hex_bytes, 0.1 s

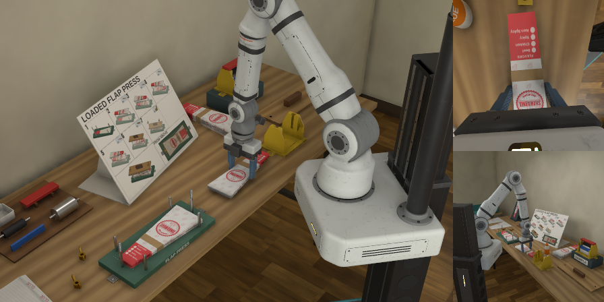R 51 1120 1521, 0 100 0, 81 0 -58, 66. Base. Camera 1943, 0 57 82, 100 0 0

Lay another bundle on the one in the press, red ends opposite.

78D7E571A8008008006F0800800800
